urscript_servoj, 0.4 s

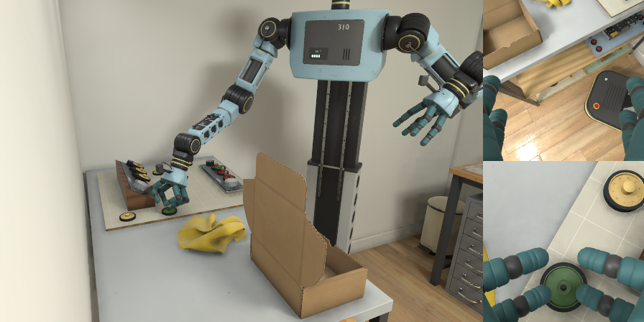R joints 18 19 -8 55 20 -41 93, 575 -370 883, 52 -6 -85, -12 -99 0, 21, tips 19 -19 109, 19 19 109, -19 19 109, -19 -19 109. L joints -38 37 40 136 87 -87 32, 316 289 1165, 28 -58 -76, -92 -40 -4, 112, tips 19 66 131, 19 -66 131, -19 -66 131, -19 66 131. Torso joints 937. Base. Camera 1338 325 1374, -84 -45 -31, -48 88 2
servoj([0.3187, 0.3302, -0.1355, 0.9569, 0.3438, -0.7145, 1.6174]) # right
rq_move(207) # right
set_thumb([0.019, -0.019, 0.109]) # right
set_index([0.019, 0.019, 0.109]) # right
set_middle([-0.019, 0.019, 0.109]) # right
set_ring([-0.019, -0.019, 0.109]) # right
servoj([-0.6650, 0.6409, 0.7016, 2.3725, 1.5258, -1.5189, 0.5594]) # left
rq_move(0) # left
set_thumb([0.019, 0.066, 0.131]) # left
set_index([0.019, -0.066, 0.131]) # left
set_middle([-0.019, -0.066, 0.131]) # left
set_ring([-0.019, 0.066, 0.131]) # left
set_torso([0.937])
set_base([0.000, 0.000, 0.0000])

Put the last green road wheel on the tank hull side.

servoj([0.3350, 0.3209, -0.1392, 0.9041, 0.3467, -0.6794, 1.6045]) # right
rq_move(213) # right
set_thumb([0.019, -0.016, 0.109]) # right
set_index([0.019, 0.016, 0.109]) # right
set_middle([-0.019, 0.016, 0.109]) # right
set_ring([-0.019, -0.016, 0.109]) # right
set_base([0.000, 0.000, 0.0001])
